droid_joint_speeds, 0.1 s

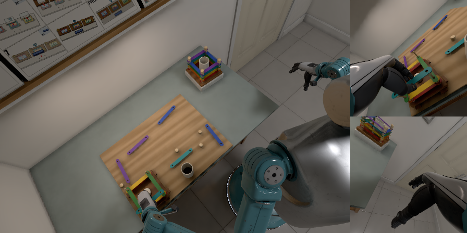R joints 13 17 -8 136 11 -103 18, 414 -228 169, 0 0 -100, 100 0 0, 96, tips 15 -12 123, 21 106 124, 4 106 125. L joints -46 23 75 105 75 -65 -27, 121 641 131, 4 0 -100, -91 -41 -3, 15, tips 15 -31 124, 21 -60 126, 4 -63 125. Torso joints 340. Base. Camera -4 452 1070, 45 -4 -89, -31 -94 -12

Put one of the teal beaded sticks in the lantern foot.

[0.00, 0.00, 0.00, 0.00, 0.00, 0.00, 0.00, 0.00, 0.000, 0.000, 0.000, 0.000, 0.000, 0.000, 0.000, 0.000, 0.000, 0.11, -0.08, -0.18, -0.09, -0.15, 0.17, -0.08, 0.99, 0.000, 0.000, 0.000, 0.000, 0.000, 0.000, 0.000, 0.000, 0.000, 0.000, 0.000, 0.000, 0.00]
